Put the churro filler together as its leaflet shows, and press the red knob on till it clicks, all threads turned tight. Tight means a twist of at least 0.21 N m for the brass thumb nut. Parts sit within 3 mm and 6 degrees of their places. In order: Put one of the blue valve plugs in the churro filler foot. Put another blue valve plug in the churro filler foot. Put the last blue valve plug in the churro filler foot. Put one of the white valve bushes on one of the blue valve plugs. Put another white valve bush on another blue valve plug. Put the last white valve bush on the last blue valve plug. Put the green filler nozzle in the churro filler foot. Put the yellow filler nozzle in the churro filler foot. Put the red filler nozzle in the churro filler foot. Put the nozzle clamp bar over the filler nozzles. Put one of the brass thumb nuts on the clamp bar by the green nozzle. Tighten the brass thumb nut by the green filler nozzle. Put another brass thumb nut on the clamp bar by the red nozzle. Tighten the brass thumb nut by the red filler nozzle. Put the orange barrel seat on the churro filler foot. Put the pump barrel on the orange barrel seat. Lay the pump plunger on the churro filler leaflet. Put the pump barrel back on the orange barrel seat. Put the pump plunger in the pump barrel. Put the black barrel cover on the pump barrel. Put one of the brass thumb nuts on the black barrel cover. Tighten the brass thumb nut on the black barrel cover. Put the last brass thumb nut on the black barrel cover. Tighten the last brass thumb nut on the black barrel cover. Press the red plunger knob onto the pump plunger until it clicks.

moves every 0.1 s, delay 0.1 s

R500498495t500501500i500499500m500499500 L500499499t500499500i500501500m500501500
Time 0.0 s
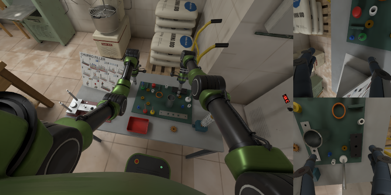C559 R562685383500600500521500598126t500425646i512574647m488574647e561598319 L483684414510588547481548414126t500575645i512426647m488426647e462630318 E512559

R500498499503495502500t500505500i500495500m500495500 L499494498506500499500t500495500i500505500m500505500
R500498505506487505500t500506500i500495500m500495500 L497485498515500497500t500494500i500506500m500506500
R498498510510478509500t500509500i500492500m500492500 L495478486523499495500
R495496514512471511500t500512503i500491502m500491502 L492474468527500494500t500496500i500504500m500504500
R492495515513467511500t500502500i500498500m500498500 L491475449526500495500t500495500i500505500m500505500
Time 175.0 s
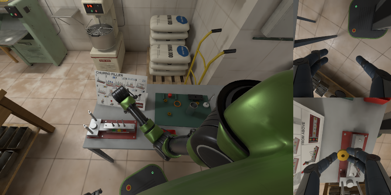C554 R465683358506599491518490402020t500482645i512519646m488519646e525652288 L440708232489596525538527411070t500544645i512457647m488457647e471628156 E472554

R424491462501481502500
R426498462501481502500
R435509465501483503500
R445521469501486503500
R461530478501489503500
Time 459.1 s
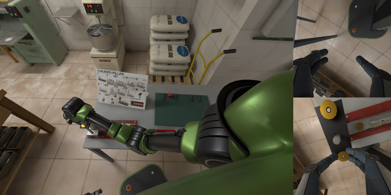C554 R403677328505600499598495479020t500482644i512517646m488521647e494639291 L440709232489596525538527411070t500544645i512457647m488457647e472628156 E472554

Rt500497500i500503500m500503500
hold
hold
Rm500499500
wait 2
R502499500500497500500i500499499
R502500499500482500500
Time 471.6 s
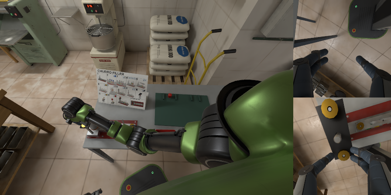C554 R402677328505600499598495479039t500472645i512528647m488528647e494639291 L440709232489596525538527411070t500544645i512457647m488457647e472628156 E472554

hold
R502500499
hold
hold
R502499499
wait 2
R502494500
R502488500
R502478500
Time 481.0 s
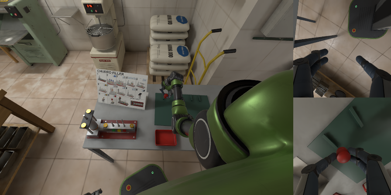C554 R541705403507599490577488437026t500479644i512522646m488523646e547645312 L440709232489596525538527411070t500544645i512457647m488457647e471628156 E472554

R441464446499482499500
R440465447499481499500
R439465448499480499500
R437466450499480499500
R435466451500480500500
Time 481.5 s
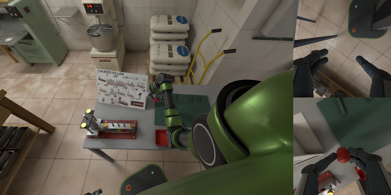C554 R518691383511599492590486459026t500479644i512522646m488523646e540652298 L440709232489596525538527411070t500544645i512457647m488457647e471628156 E472554

R433467453500480500500
R431468455500480500500
R430468458500481500500
R428469460500482500500
R427469462500483500500
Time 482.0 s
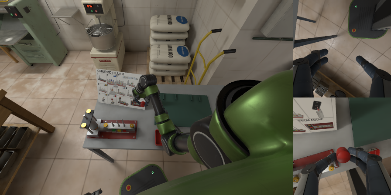C554 R491678366514599496598485484026t500479644i512522646m488523646e534653292 L440709232489596525538527411070t500544645i512457647m488457647e471628156 E472554

R426470464501483500500t500517494i500482494
R425471466501484500500
R424472469501485500500
R423472471500486500500
R422473473500487500500
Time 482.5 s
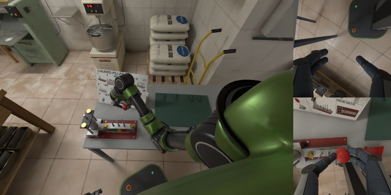C554 R462667353516599501599484505026t500479644i512522646m488523646e522650295 L440709232489596525538527411070t500544645i512457647m488457647e472628156 E472554

R421474476501488500500
R420475478501488500500
R420476480501489500500
R422476481500490501500
R427478483500492501500
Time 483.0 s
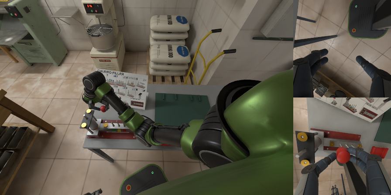C554 R431658345516599504596483521026t500479644i512522646m488523646e503641301 L440709232489596525538527411070t500544645i512457647m488457647e472628156 E472554

R434480485500493501500
R444484487501494501500
R454487490501495501500
R467493492
R479499495
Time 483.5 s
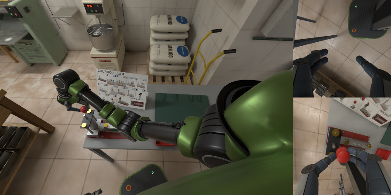C554 R407651340516599506594483529026t500479644i512522646m488523646e485627303 L440709232489596525538527411070t500544645i512457647m488457647e472628156 E472554

R490502497
hold
hold
hold
hold
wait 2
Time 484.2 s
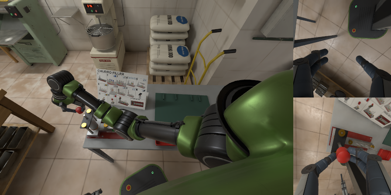C554 R403652339515599506594484530026t500479644i512522646m488523646e482624303 L440709232490596525538527411070t500544645i512457647m488457647e472628156 E472554

R503499500
hold
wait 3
R502508499
R502516499
R503524499
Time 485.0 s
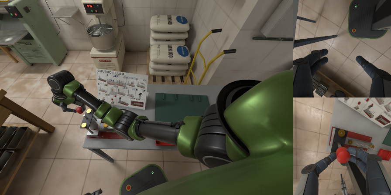C554 R403652339515599506594484530026t500479644i512522646m488523646e482625303 L440709232489596525538527411070t500544645i512457647m488457647e472628156 E472554

R502526500
R502523500
R502519500
R502513499
R502509499
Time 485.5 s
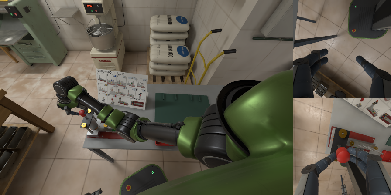C554 R403661339515599506594483530026t500479644i512522646m488523646e484627302 L440709232489596525538527411070t500544645i512457647m488457647e472628156 E472554

R501507499
R501506499
R502506500
R502505500t500517495i500482493m500481493
hold
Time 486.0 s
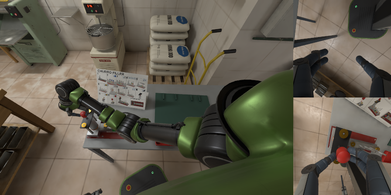C554 R403665339515599506594484530026t500479644i512522646m488523646e485628301 L440709232489596525538527411070t500544645i512457647m488457647e472628156 E472554

hold
hold
Rt500519493i500484494m500483494
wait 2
R502503499t500529487i500476490m500475490
R503505499t500536480i500470485m500470485
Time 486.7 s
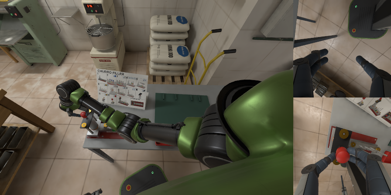C554 R404666339515599506594484530026t500478645i512520646m488521646e485628301 L440709232490596525538527411070t500544645i512457647m488457647e472628156 E472554

R503508499t500536480i500469485m500469485
R504510499t500535481
R504512499m500468485
R504514499
R504516499t500536479i500470487m500469487
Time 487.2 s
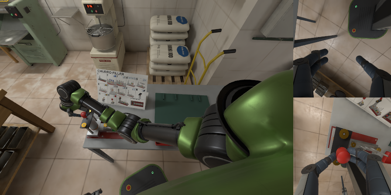C554 R403666340515599507594484530024t500480644i512521646m488522646e485629301 L440709232489596525538527411070t500544645i512457647m488457647e472628157 E472554

R505519499
R505521499
R506522499
hold
hold
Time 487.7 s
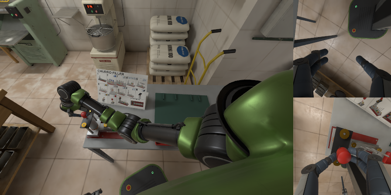C554 R403667340514599507594484530024t500481642i512522646m488523646e485629302 L440709232489596525538528411070t500544645i512457647m488457647e471629157 E472554

hold
R506518500
R505515500499500499500
R504512500499500498500
R503509500
R503506500500500498500
R502503500
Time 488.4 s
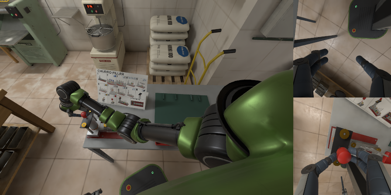C554 R403667340516598507594483530024t500482642i512522646m488523646e485628302 L440709232489596525538527411070t500544645i512457647m488457647e472628157 E472554

R502500500
R501497500
R501497500500500500500
hold
Rt500533481i500467485m500467485
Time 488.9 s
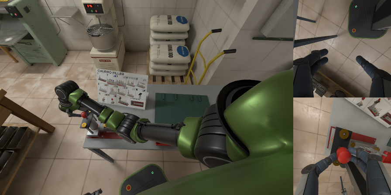C554 R403666339517598508594481530024t500482642i512523646m488524646e485628301 L440709232490596525538527411070t500544645i512457647m488457647e472628156 E472554

hold
hold
hold
R501498500
R501497500
hold
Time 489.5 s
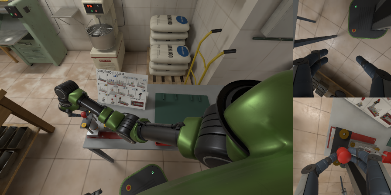C554 R403666339517598508594481530024t500482642i512523646m488524646e484628301 L440709232489596525538527411070t500544645i512457647m488457647e472628156 E472554

hold
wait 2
R502498500
R502497500
R502496500
R501496499
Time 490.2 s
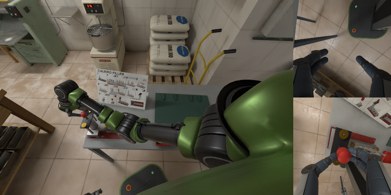C554 R403665339517598508594481530024t500482642i512523646m488524646e484627301 L440709232489596525538527411070t500544645i512457647m488457647e472628156 E472554

hold
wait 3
R502500500
R502501500
R502502500
hold
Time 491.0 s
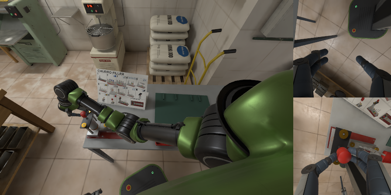C554 R403665339517598508594481530024t500482642i512523646m488524646e484627301 L440709232489596525538527411070t500544645i512457647m488457647e472628156 E472554

hold
R501500499
hold
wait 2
R501496500
R502494500
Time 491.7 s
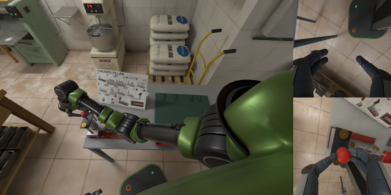C554 R403666339517598508594481530024t500482642i512523646m488524646e484628301 L440709232489596525538527411070t500544645i512457647m488457647e472628156 E472554

R502491500
R502490500
R501490499
R501490499
hold
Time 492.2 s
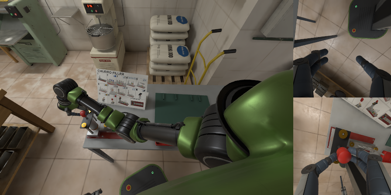C554 R403663339517598508594481530024t500482642i512523646m488524646e484627301 L440709232489596525538527411070t500544645i512457647m488457647e472628156 E472554

hold
hold
hold
R501494500
R501490500
R501486500
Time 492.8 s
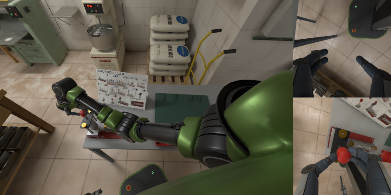C554 R403661339517598508594481530024t500482642i512523646m488524646e484627301 L440709232489596525538527411070t500544645i512457647m488457647e472628156 E472554

R502485499
hold
R502493499
hold
hold
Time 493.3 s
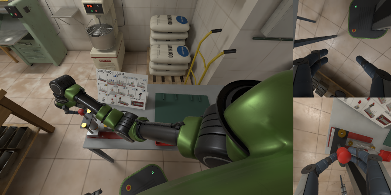C554 R403657339517598508594481530024t500482642i512523646m488524646e483626302 L440709232489596525538527411070t500544645i512457647m488457647e472628156 E472554

R501498500
hold
R501500500
R501506500
R501513500
R501518499
R501520499
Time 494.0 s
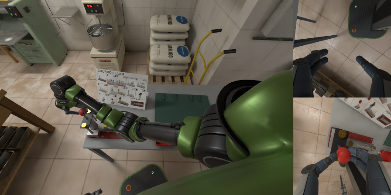C554 R403660339517598508594481530024t500482642i512523646m488524646e483626302 L440709232489596525538527411070t500544645i512457647m488457647e472628156 E472554

R501518499
R501515499
R501512499
R502510499
R502509499
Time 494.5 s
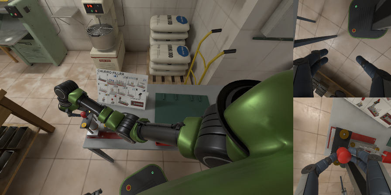C554 R403666339517598508594481530024t500482642i512523646m488524646e484627301 L440709232489596525538527411070t500544645i512457647m488457647e472628156 E472554

R503510499
R504513499
R504515499t500533482
R504515500
R504515500
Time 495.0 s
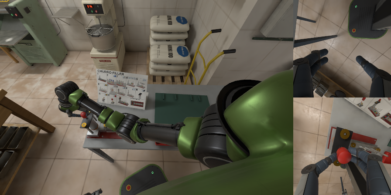C554 R402667340517598509594482530024t500482642i512523646m488524646e484628301 L440709232489596525538527411070t500544645i512457647m488457647e471628157 E472554

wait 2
R505517500
R505519500499500500500
R505521500
R505523500
hold
R505523500
